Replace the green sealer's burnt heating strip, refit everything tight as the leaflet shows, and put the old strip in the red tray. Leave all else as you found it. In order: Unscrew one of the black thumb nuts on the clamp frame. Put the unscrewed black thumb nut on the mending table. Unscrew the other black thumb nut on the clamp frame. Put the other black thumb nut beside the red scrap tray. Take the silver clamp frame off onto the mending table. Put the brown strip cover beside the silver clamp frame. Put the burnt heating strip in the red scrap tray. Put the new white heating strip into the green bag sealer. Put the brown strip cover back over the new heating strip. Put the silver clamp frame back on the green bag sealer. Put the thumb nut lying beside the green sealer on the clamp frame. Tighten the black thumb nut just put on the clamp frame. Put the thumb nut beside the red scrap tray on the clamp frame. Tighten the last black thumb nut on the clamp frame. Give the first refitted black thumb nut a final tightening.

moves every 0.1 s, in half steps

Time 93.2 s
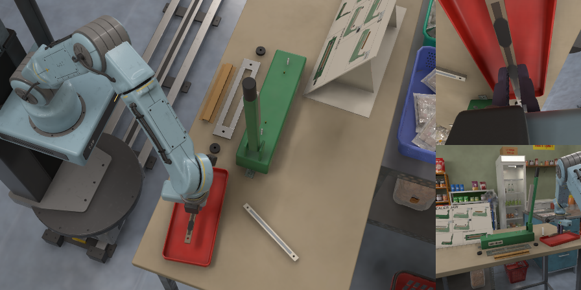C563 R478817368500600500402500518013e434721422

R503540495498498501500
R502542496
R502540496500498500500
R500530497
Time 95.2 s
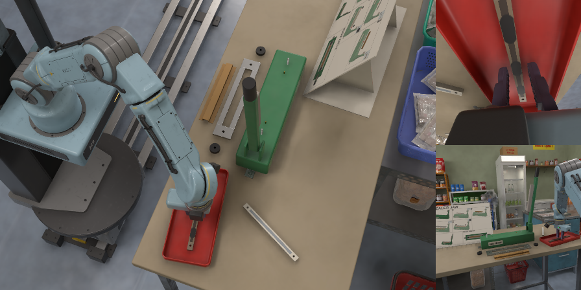C563 R479824367500600500401500517026e438726419

R506452501500496500500
R514452502500488500500
R535470503500472500500
R556490504500454500500
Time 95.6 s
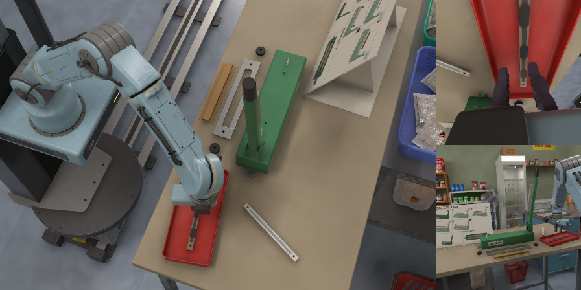C563 R485816368500600500400500501026e436724421

R582504504500436500500
R599506506500422500500
R599506506500422500500
R589508507499430498500
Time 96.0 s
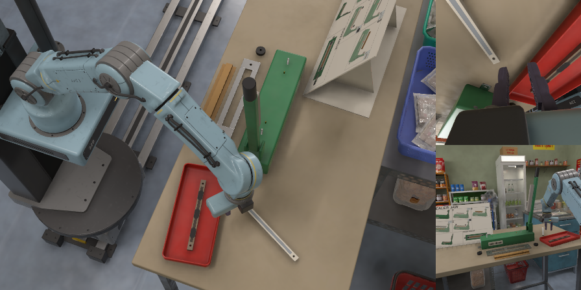C563 R505817369499600500415500448026e444735416

R565506505499448498500
R544504504500466500500
R523500500500482500500
hold
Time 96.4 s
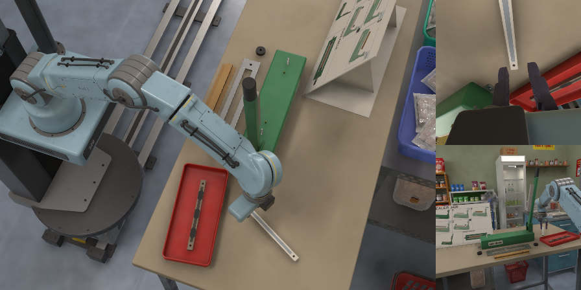C563 R514817369499600500429499430026e449743413

R500500500
hold
hold
R508506494502506499500
R518516484502512499500
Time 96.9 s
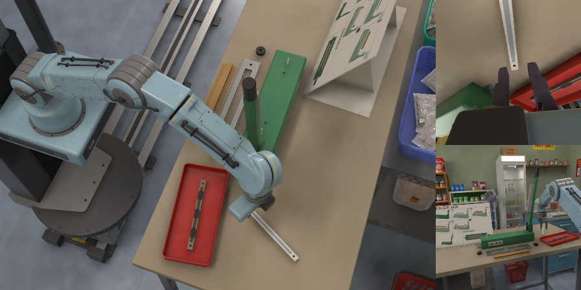C563 R514818369500600500427500431026e449744413

R521528478500516500500
R522532480500518500500
R516534488500512500500
R506532495499504498492
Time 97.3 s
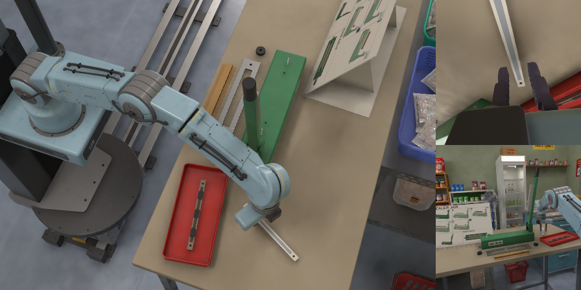C563 R518823365500600501420500439026e453753410

R498518497
R493508495500500500500
hold
hold
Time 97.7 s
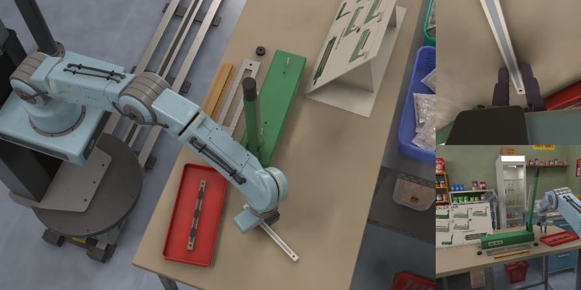C563 R518827364500600500420500440018e453753409

R500500500500500500492
hold
R499500498500500500495
hold
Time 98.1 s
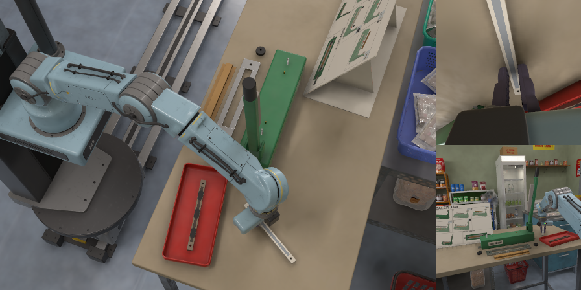C563 R518827364500600500420500440013e453753409

R500500500
hold
hold
R496478501
R488456504500502500500
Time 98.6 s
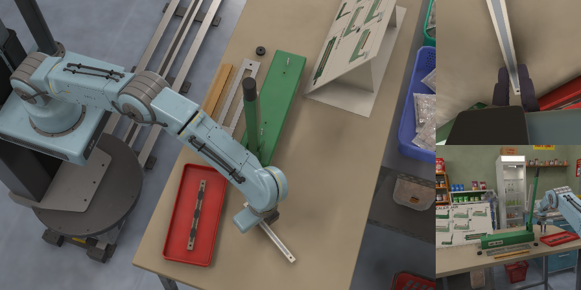C563 R517826364500600500420500440013e453752409

R467446513500510500500
R443452522500518500500
R422460530500524500500
R410472535500528500500
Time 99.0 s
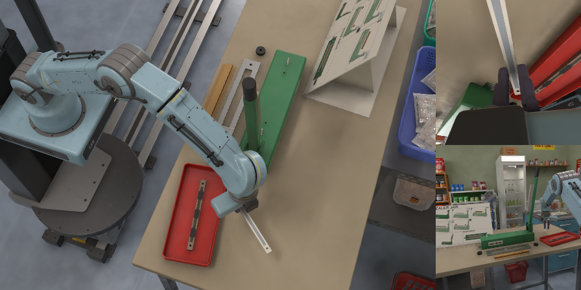C563 R503815370501600500412501453013e444736415

R400476538501530502500
R391472542501532502500
R401466552500536503500
R417458565500542503500
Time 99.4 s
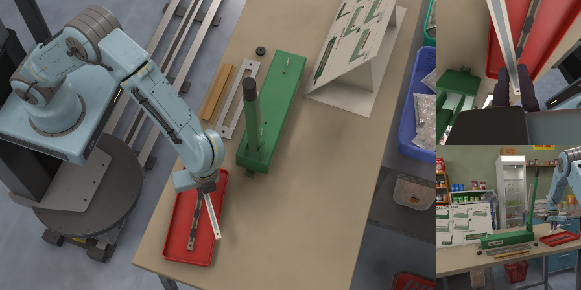C563 R481808380500600500402500478013e430717425

R450448579501546502500
R491438589501546502500
R527436593501544502500
R551438595500540500500
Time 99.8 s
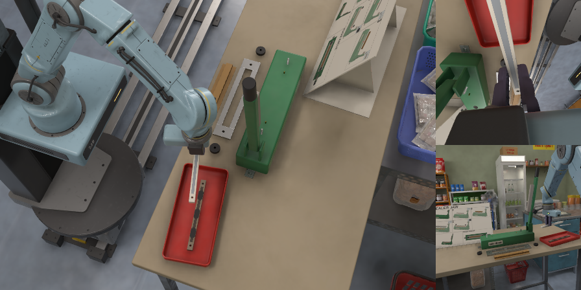C563 R481795400500600500401500512013e421708440

R567446592500534500500
R576456593500530500500
R579472591500522500500
R584482591500516500500
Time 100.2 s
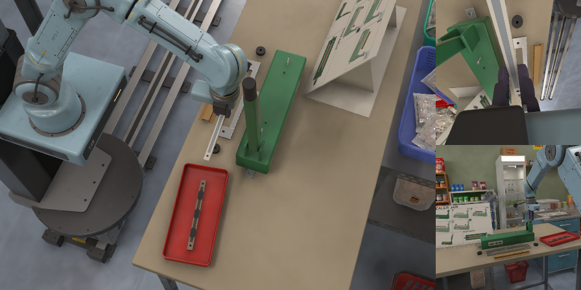C563 R498786420500600499405500532013e425710450

R586496587502510499500
R590506589502504499500
R589512588
R591516587500500500500
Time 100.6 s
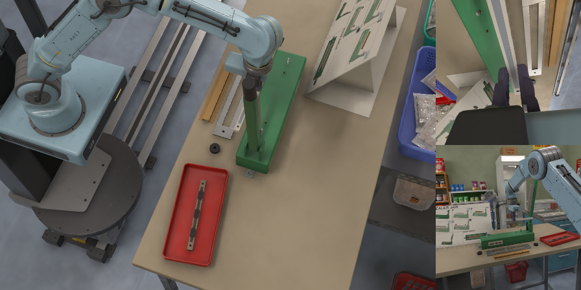C563 R518787439500600500406500535013e438719457

R582526576
R568538564
R549544546
R532546528
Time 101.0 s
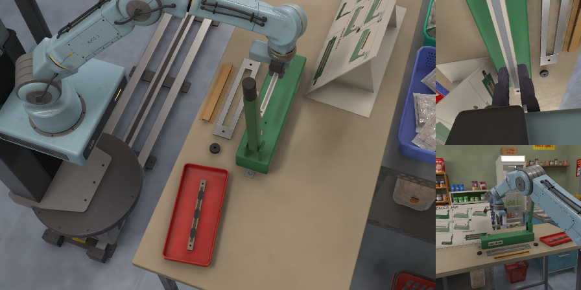C563 R531796452500600500406500535013e450732463

R520548515
R511548511
R508548507
R504544502
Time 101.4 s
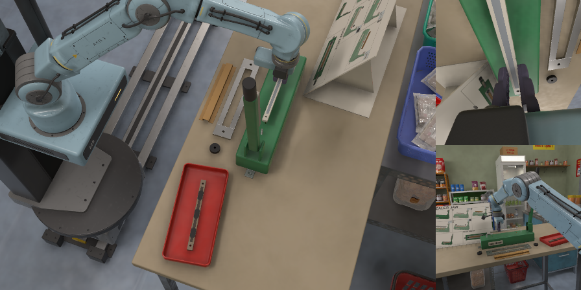C563 R534806454500600500406500535013e454737464

R500530500
R500512500
R500500500
hold
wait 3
